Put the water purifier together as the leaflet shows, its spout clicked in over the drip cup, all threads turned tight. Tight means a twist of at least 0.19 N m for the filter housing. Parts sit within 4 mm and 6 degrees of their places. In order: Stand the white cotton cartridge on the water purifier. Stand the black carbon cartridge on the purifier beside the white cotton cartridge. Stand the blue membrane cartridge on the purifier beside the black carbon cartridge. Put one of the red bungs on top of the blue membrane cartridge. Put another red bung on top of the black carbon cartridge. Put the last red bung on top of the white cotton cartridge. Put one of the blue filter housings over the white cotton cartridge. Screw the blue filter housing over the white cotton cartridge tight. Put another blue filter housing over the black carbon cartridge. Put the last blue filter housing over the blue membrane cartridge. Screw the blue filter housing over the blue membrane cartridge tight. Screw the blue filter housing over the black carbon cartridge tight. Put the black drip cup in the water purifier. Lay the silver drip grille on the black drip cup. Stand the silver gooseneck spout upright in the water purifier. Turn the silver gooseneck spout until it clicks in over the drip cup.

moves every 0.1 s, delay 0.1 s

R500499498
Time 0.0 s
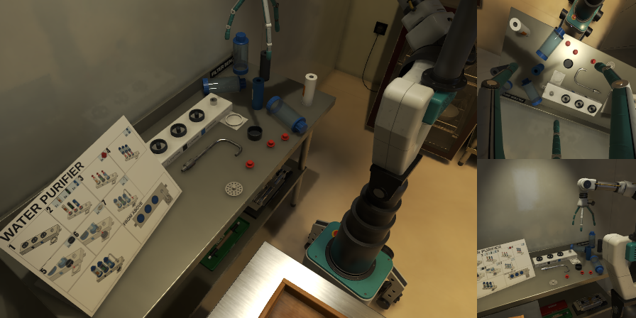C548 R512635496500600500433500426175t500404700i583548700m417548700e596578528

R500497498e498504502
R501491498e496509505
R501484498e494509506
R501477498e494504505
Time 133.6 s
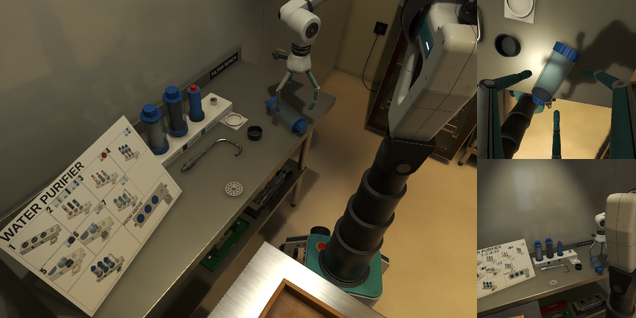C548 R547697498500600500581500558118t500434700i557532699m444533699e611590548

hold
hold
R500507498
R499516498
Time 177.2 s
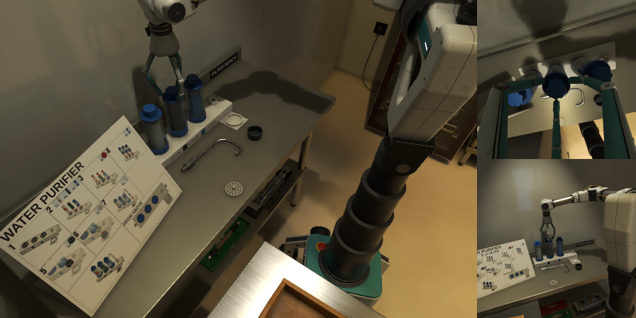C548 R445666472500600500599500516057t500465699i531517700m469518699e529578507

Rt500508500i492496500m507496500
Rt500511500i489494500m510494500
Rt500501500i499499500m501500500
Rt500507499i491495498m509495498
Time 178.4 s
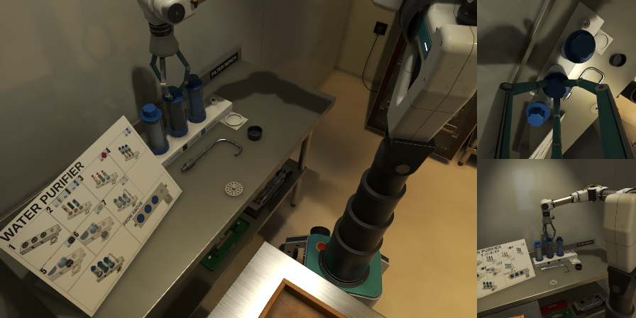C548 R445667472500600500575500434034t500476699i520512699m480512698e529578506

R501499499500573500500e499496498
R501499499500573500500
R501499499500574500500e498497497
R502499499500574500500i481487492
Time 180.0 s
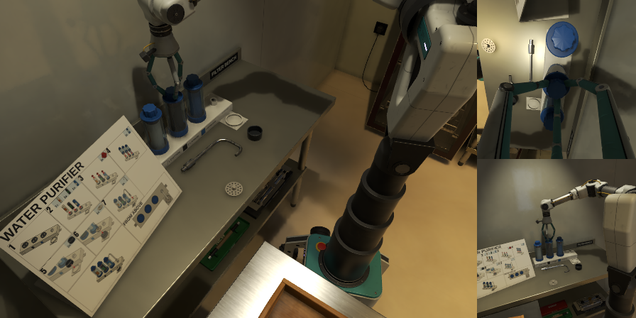C548 R445667472500600500458500591033t500477698i520512699m481513698e528569504

R502498498500572500500
R502498498500566500500
R501498498500556500500e498495495
R501498498500536500500t500521494i474483489m522481490
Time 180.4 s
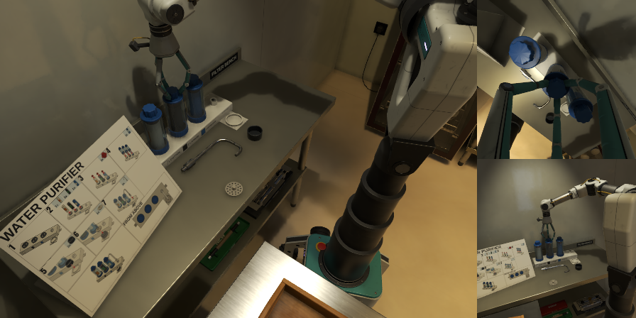C548 R445667472500600500540500592033t500476698i520511699m481512698e528566502

R501498498t500519495i476485491m519483492
Rt500516496i480487493m516485493
R501498498500501501500
hold
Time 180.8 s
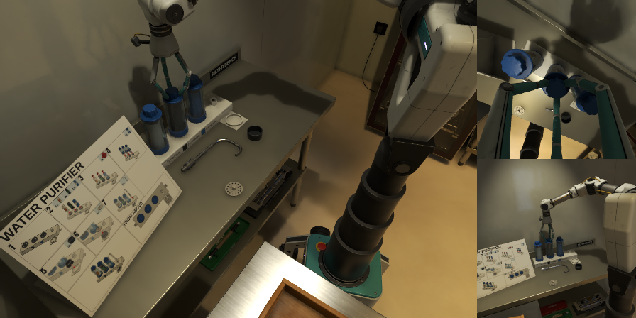C548 R445667472500600500560500580034t500476699i520511699m480512698e527565502

Rt500519495i477485491m520484492
Rt500512497i485490495m513489495
Rt500504499i495497499m504496499
R501498498500498500500t500499500i501500500m499500500
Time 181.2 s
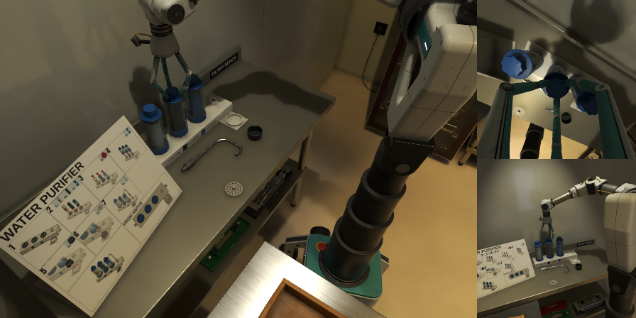C548 R445667472500600500560500580034t500476699i520512699m480512699e528565502

R501498498500484500500t500499500i501500500m499500500
R501499498501466500500t500498500i501500500m499500500
R501499499501448500500t500498500i501500500m498501500e499509502
R501499499500437500500t500495500i505501500m496503500
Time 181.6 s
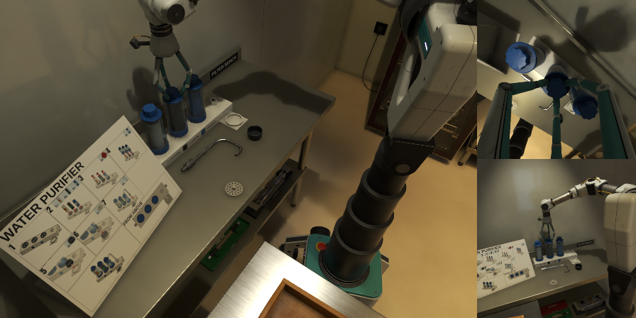C548 R445667472500600500538500592039t500473699i522515700m479513699e528566502

R501499498500431499500i506501499m495503500e501510503
R501499499500429500500i504502500
R501498499500428500500e500510503
R501499499500429500500
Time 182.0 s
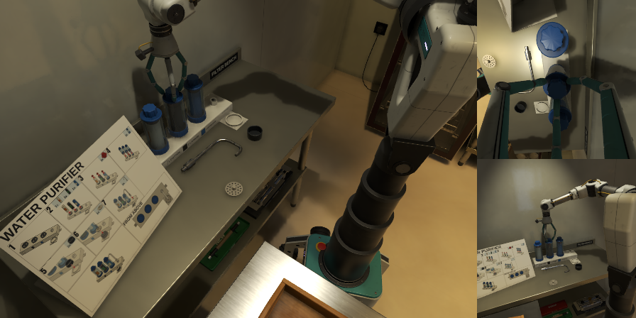C548 R445667472500600500458500591049t500469699i528516699m474516699e528569503

R501499499500429500500m499500500e500509502
R501499499500429500500
R501498499500428500500t500499501e501507502
R502499499501428500500
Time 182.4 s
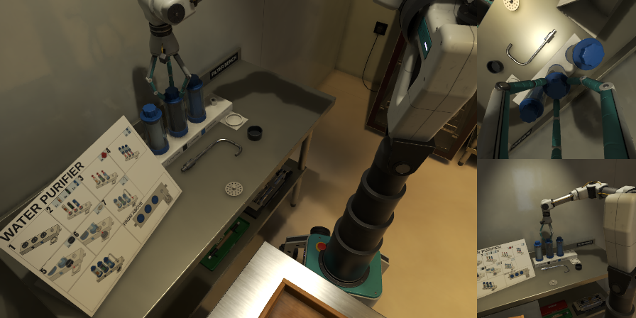C548 R445667472500600500404500526050t500469699i528516699m473516699e528572505

R501499499501428500500e499506500
R501499499501429500500
R500498499500429500500
R501499498500429500500e500507501
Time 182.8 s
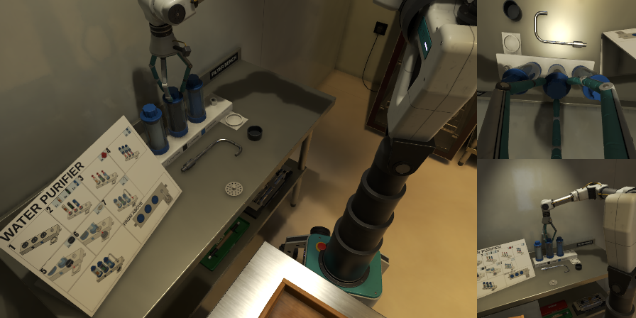C548 R445667472500600500425500434051t500468700i528516699m473516699e529574506

R501499499500429499500
R501498499500428500500e499505500
R501498498500428500500
R501499499500428500500e501505501
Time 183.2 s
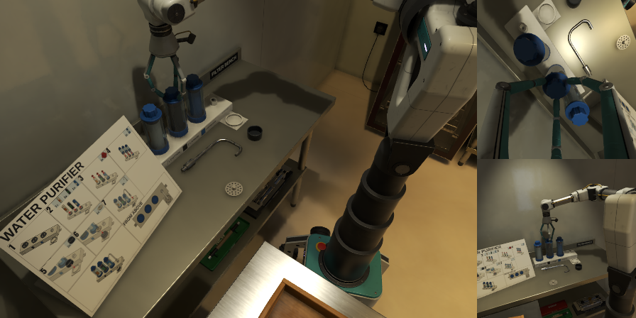C548 R445667472500600500502500400051t500468700i528516699m473516699e529576506

R502500499501429500500
R501499499501430500500e499503499
R501499498500436500500
R501498498500445500500
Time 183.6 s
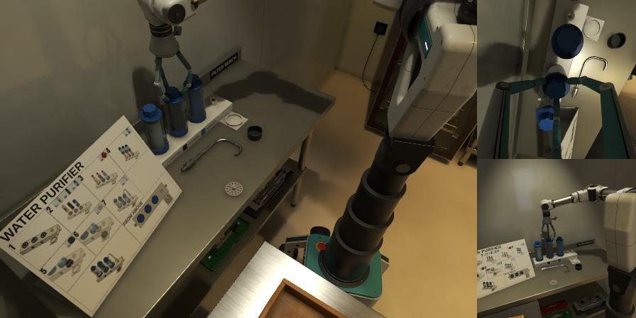C548 R445667472500600500569500428051t500468700i528516699m473516699e529577506

R501498498500465500500
R501499499500483500500
hold
hold
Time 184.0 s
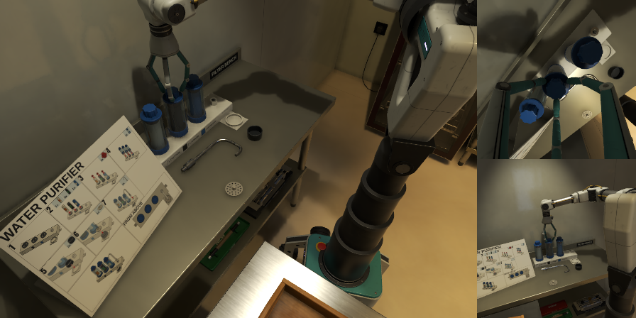C548 R445667472500600500592500461051t500468700i528516699m473516699e529578507

hold
Rt500504500i498499500m502499501
Rt500506500i493496500m506496501
Rt500506500i496498500m508495500
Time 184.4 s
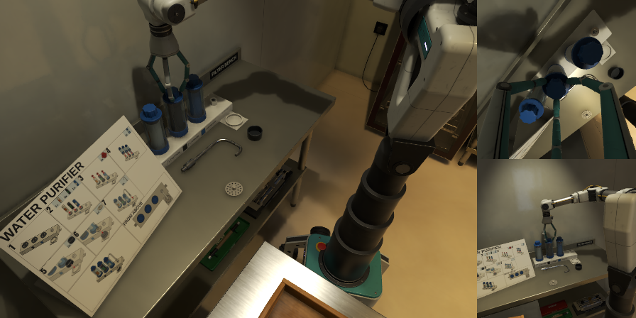C548 R445667472500600500592500461047t500470700i527515699m474515700e529578507

R501498498500502500500t500506500i496498500m505497500
R501498498500516500500t500502499m502499499
R501498499500534500500t500509497i490494497m510494496e500497499
R501499499501552501500t500514495i483490494m517489494
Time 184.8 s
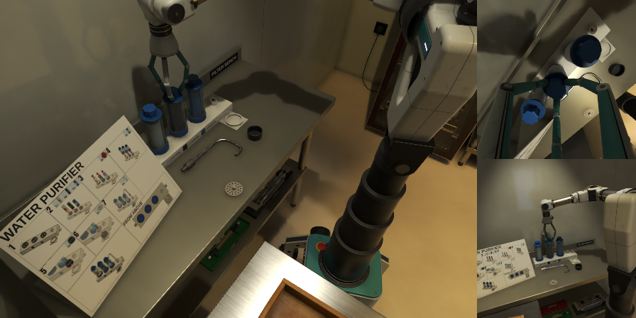C548 R445667472500600500588500452037t500474700i522513700m479513699e529578507

R501498499501563501500t500518494i479488492m520486492
R501498499501569500500i479488493e500497498
R501498499500571500500t500517495i479488492m520485492
R501498499500572500500t500518495i479487492m520484492e499494497
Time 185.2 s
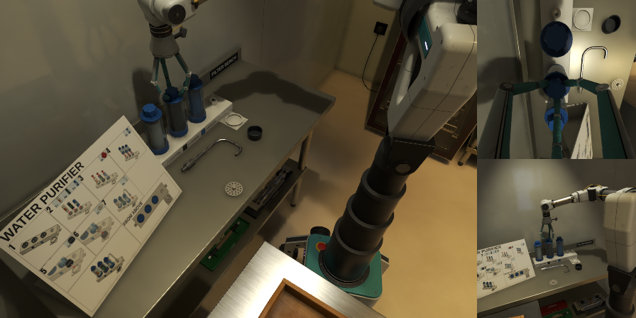C548 R445667472500600500531500405034t500476698i520512699m481513699e529577506

R502498499500572500500i478487492m521483492
R502498499500572500500i477487492m521483491
R502498499500572500500t500519494i477486491m522482490e499497498
R502498499500571500500t500521493i474484490m525480489
